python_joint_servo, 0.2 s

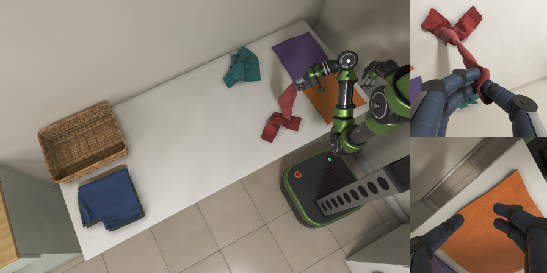R joints -2 -19 105 -26 -53 -137, 394 -246 102, 0 0 -100, -86 51 0, 39, tips 0 -28 145, 12 27 147, -12 27 147. L joints -21 -5 133 -69 -111 -115, 412 253 380, 18 33 -93, 14 92 35, 0, tips 0 6 144, 12 -6 146, -12 -5 147. Torso joints 814. Base. Camera -62 893 1560, 34 -12 -93, -41 -91 -3
right.servo_j([-0.042, -0.332, 1.826, -0.453, -0.932, -2.393])
right.gripper.move(0.039)
right.move_thumb(0.000, -0.028, 0.145)
right.move_index(0.012, 0.027, 0.147)
right.move_middle(-0.012, 0.027, 0.147)
left.servo_j([-0.361, -0.079, 2.319, -1.212, -1.943, -2.011])
left.gripper.move(0.000)
left.move_thumb(0.000, 0.006, 0.144)
left.move_index(0.012, -0.006, 0.146)
left.move_middle(-0.012, -0.005, 0.147)
torso.move(0.814)
base.move(0.000, 0.000, 0.000)

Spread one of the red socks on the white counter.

right.move_thumb(0.000, -0.029, 0.145)
right.move_middle(-0.012, 0.028, 0.147)
left.servo_j([-0.386, -0.011, 2.371, -1.310, -1.964, -2.146])
left.move_thumb(0.000, -0.024, 0.125)
left.move_index(0.012, 0.017, 0.133)
left.move_middle(-0.012, 0.020, 0.132)
